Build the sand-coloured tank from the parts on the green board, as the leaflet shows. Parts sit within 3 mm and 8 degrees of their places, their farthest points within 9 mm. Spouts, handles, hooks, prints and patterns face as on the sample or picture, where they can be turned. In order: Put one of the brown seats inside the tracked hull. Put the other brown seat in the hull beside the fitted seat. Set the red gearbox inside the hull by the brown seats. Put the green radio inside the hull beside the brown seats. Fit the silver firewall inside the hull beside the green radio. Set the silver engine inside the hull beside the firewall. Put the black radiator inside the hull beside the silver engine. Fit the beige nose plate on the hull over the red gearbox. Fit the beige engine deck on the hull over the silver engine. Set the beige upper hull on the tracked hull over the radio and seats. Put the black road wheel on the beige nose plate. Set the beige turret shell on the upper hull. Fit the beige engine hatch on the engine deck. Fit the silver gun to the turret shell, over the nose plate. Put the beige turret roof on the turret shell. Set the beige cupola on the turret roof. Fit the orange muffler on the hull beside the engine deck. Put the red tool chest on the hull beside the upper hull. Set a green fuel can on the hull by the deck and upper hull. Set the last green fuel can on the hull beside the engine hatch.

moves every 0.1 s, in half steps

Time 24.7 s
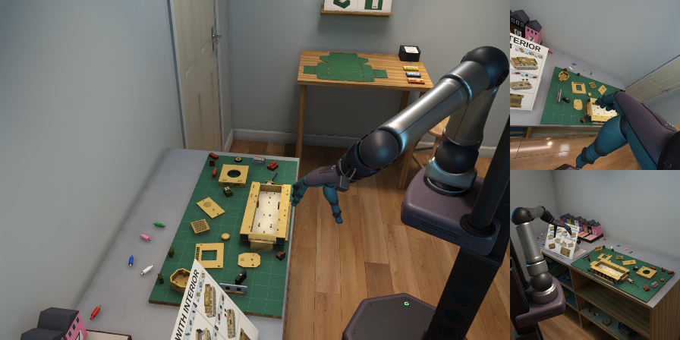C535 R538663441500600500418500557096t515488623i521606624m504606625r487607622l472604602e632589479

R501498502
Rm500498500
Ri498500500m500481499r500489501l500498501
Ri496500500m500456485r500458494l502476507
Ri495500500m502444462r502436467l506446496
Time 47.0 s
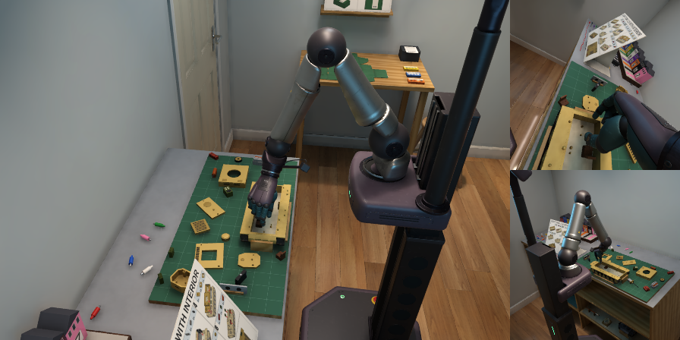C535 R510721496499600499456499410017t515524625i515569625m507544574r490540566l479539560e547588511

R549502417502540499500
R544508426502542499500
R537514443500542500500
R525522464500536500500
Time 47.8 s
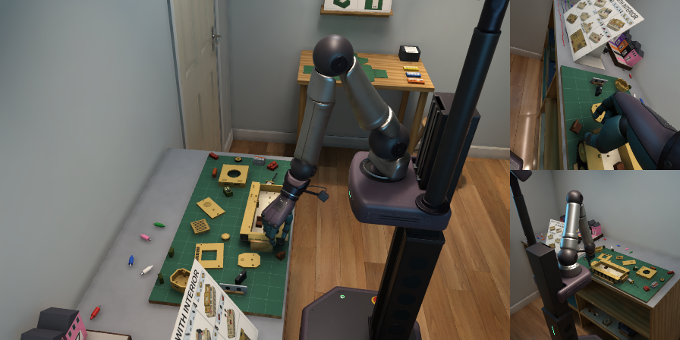C535 R519727481500600500428500430017t515524625i515569625m507544574r490540566l479539560e548589497

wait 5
R502498504
hold
hold
hold
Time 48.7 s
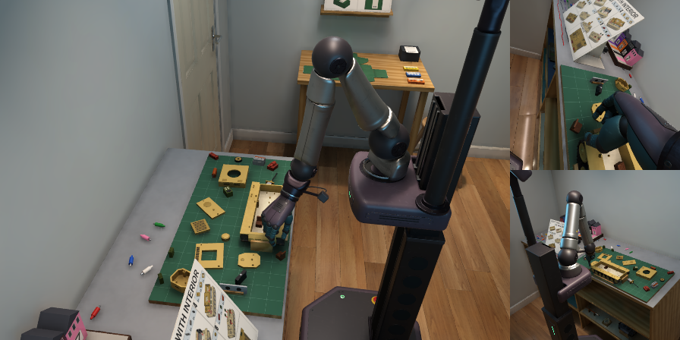C535 R519728481500600500428500431017t515524625i515569625m507544574r490540566l479539560e548589497

R505512497
R510526493
R515538489
R513544490
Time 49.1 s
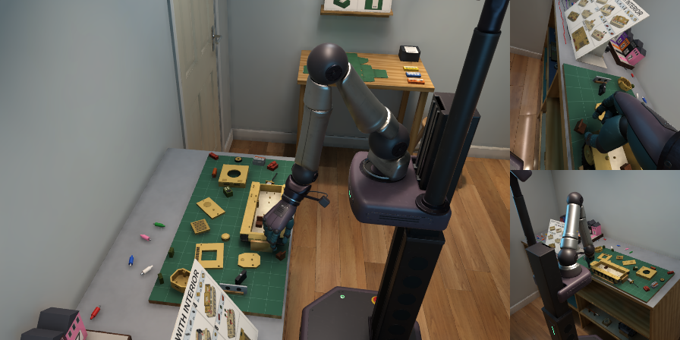C535 R520731480500600500428500431017t515525624i515569625m507544574r490540566l479539560e545592494

R510548493
R507550497
R504544500
R504534503
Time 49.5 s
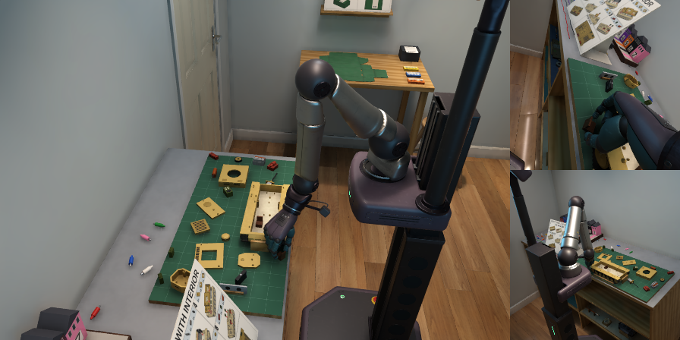C535 R521740479500600500428500431017t515524624i515569625m507544574r490540566l479539560e538600490

R503520501
hold
R503502501
Rt500506500i500496500
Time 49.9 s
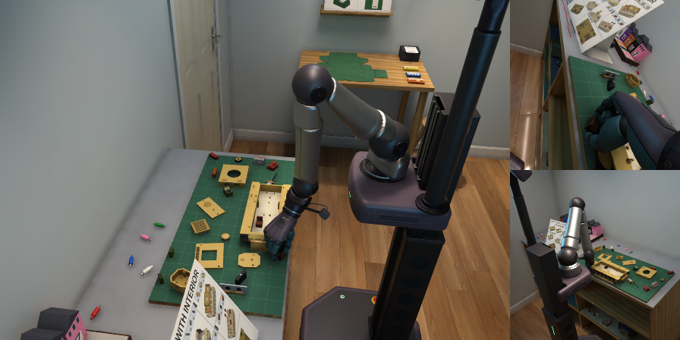C535 R521741479500600500428500431017t515524624i515569625m507544574r490540566l479539560e536603489

hold
hold
Rt500507499i500496500
Rt500507499i500496500
